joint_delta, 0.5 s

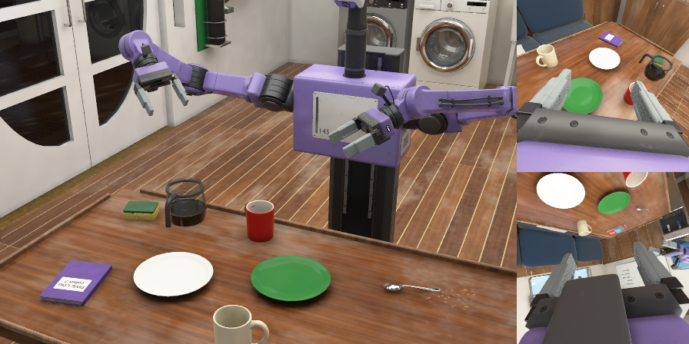R joints 137 89 74 94 100 107 -74, 461 -393 370, 35 69 -64, -86 51 8, 94. L joints 158 73 43 139 89 31 10, 449 102 331, 59 -69 -42, -77 -64 -4, 94. Torso joints 652. Camera 1798 553 897, -81 -41 -41, -44 90 -2

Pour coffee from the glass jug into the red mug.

R425301400378386596664500 L500500500500501500500500
